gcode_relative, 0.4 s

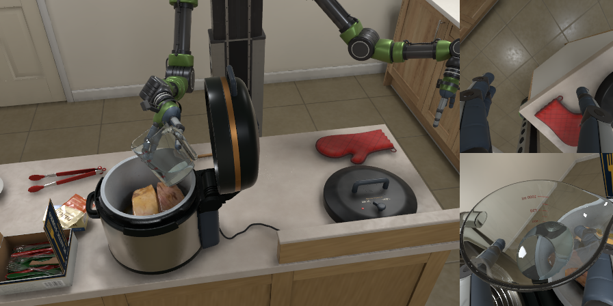R 815 -342 378, 90 -16 -40, -39 -70 -60, 111, tips 0 -61 146, 12 69 147, -12 65 147. L 524 676 174, 5 5 -100, 72 -70 0, 126, tips 0 75 145, 12 -74 147, -12 -74 147. Camera 1781 -280 1179, -75 9 -65, 14 99 -2

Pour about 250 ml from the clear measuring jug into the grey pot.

T1 G91 G1 X8.1 Y1.2 Z-0.7 A0.8 B-0.6 C-0.4 S95.9
